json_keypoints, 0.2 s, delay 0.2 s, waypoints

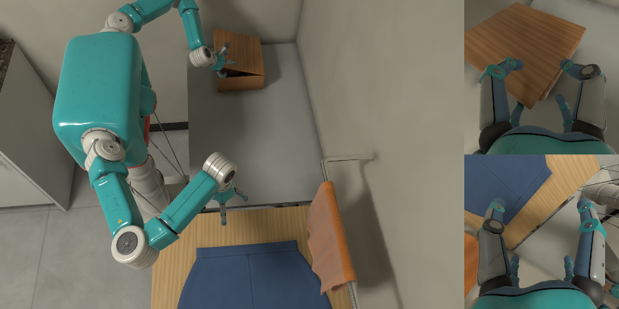R 378 -396 364, 0 0 -100, 0 100 0, 126, tips 0 -73 123, 72 0 123, 0 72 123, -72 0 123. L 438 341 191, 49 47 -74, 87 -37 33, 78, tips 0 45 124, 45 0 123, 0 -46 123, -45 0 123. Camera 379 -842 1429, 4 50 -87, 100 -8 -1
{"right": {"points": [377.7, -395.9, 484.0, 377.7, -468.7, 363.8, 377.7, -322.6, 364.2], "thumb": [0.0, -72.6, 123.2], "index": [72.4, 0.0, 123.3], "middle": [0.0, 72.4, 123.3], "ring": [-72.4, 0.0, 123.3]}, "left": {"points": [379.5, 284.1, 279.5, 480.1, 322.8, 207.6, 395.3, 359.0, 174.9], "thumb": [0.0, 45.3, 123.5], "index": [44.9, 0.0, 123.1], "middle": [0.0, -45.9, 123.1], "ring": [-44.9, 0.0, 123.2]}}

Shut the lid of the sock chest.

{"right": {"points": [377.7, -396.3, 483.1, 377.5, -469.3, 363.1, 377.3, -323.2, 363.1]}, "left": {"points": [372.1, 280.6, 237.0, 466.7, 334.4, 167.7, 381.3, 351.1, 129.3], "index": [45.0, 0.0, 123.0], "middle": [0.0, -42.9, 123.1], "ring": [-44.7, 0.0, 123.2]}}
